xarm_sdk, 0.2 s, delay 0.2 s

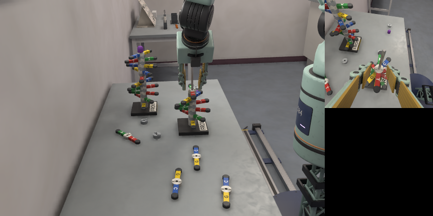R 566 -44 208, -1 -55 -84, -100 2 0, 50. Camera 679 1141 645, 1 -91 -41, -100 1 -4
arm.set_servo_cartesian([566.3, -43.9, 208.1, -179.8, -33.0, -91.0])
arm.set_gripper_position(241)

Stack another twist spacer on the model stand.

arm.set_servo_cartesian([600.9, -20.4, 225.9, -180.0, -33.1, -91.0])
